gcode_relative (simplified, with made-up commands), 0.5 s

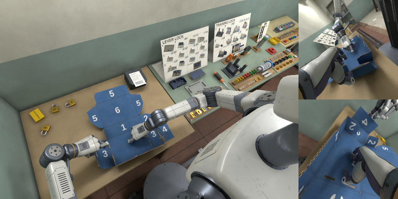R 388 65 -1, 0 0 -100, 35 94 0, 28, tips 16 17 107, 16 77 107, 6 44 74, -10 40 66, -21 39 59. L 447 270 108, -6 -27 -96, 21 94 -28, 28, tips 16 -17 107, 16 -77 108, 6 -44 74, -10 -40 66, -21 -39 60. Base. Camera 197 306 934, 32 -43 -84, -67 -73 12

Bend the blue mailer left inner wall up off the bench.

T1 G91 G1 X0.0 Y0.0 Z0.0 A0.0 B0.0 C0.0 S34.1
T2 G91 G1 X14.2 Y50.7 Z-2.7 A6.1 B-1.2 C0.1 S27.7
